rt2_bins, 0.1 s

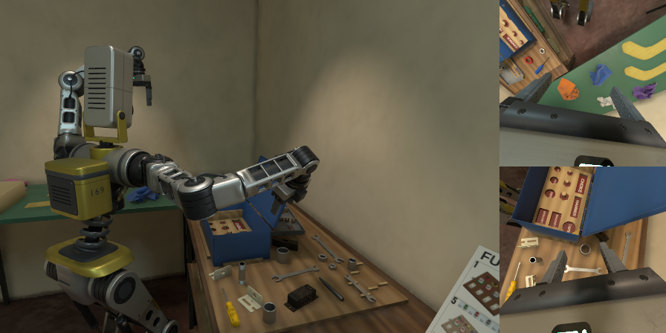R 209 -579 234, 42 41 -81, 89 -38 27, 62. L 360 183 536, 0 0 -100, 0 100 0, 110. Base. Camera -601 -870 549, 87 44 -22, 45 -89 2

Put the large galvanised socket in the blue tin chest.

0 134 128 115 137 130 117 111 128 128 128 128 128 128 0 128 128 128
